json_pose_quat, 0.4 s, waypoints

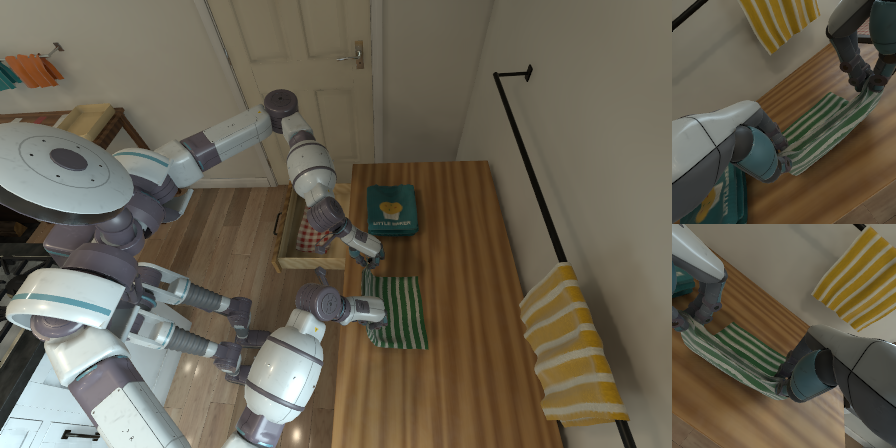R 715 -83 942, -1 0 -100, 99 12 -1, 0, tips 22 47 154, 31 65 156, 6 66 156. L 705 116 928, -1 0 -100, -99 12 1, 0, tips 22 -49 152, 29 -70 154, 6 -69 153. Base. Camera 758 -407 1886, -14 57 -81, 99 8 -12
{"right": {"position": [0.715, -0.083, 0.942], "rotation": [0.006, -0.663, -0.748, 0.005], "gripper": 0.000, "thumb": [0.022, 0.047, 0.154], "index": [0.031, 0.065, 0.156], "middle": [0.006, 0.066, 0.156]}, "left": {"position": [0.705, 0.116, 0.928], "rotation": [0.002, 0.663, -0.749, -0.004], "gripper": 0.000, "thumb": [0.022, -0.049, 0.152], "index": [0.029, -0.070, 0.154], "middle": [0.006, -0.069, 0.153]}, "base": [0.000, 0.000, 0.000]}

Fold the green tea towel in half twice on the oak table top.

{"right": {"position": [0.765, -0.083, 0.934], "rotation": [0.051, -0.662, -0.746, 0.054], "thumb": [0.023, 0.071, 0.146], "index": [0.029, 0.049, 0.149], "middle": [0.006, 0.058, 0.151]}, "left": {"position": [0.748, 0.115, 0.922], "rotation": [0.047, 0.661, -0.747, -0.056], "thumb": [0.023, -0.063, 0.147], "index": [0.029, -0.059, 0.150], "middle": [0.007, -0.065, 0.151]}}
